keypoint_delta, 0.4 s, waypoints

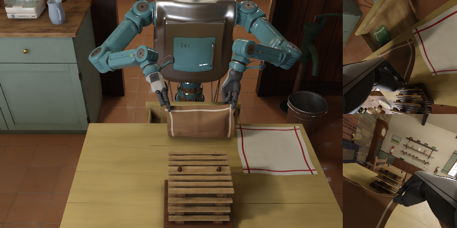R -8 790 1028, 36 87 -33, 0 -35 -94, 0, tips 15 40 125, 16 53 126, 7 45 63. L 229 792 1036, 0 44 -90, 53 -76 -37, 0, tips 13 -40 125, 17 -51 126, 7 -45 63. Base. Camera 1779, 0 62 78, 100 0 0

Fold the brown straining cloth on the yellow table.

R503516473494498485494495486t502522491i504479491m500500500 L501511464499507504499507505t504478492i503520492m500500500
